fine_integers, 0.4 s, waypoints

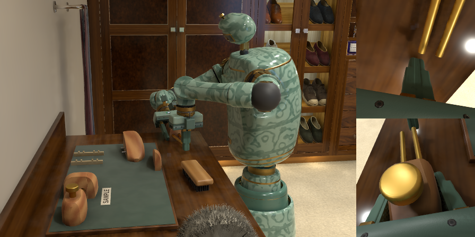R 428 197 17, -21 84 -51, 97 23 -1, 55. L 406 342 23, -1 0 -100, -97 -24 1, 0. Base. Camera 599 1671 499, -12 -96 -27, -99 12 1
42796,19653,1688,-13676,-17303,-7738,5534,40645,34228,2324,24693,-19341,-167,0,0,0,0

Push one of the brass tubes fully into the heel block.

42770,19648,1647,-13671,-17368,-7784,4539,40768,33181,2256,24668,-19300,-103,27,18,-55,-8
